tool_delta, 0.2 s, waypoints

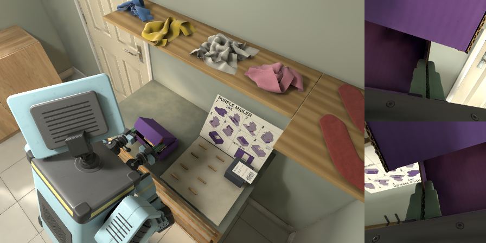R -109 1051 660, 73 7 68, -67 -7 74, 2. L -256 1052 794, 60 6 80, -80 10 59, 2. Base. Camera 2015, 0 79 62, 100 -1 0

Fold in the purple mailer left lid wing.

R506503497497501499498 L506500500501502502498 B500500500
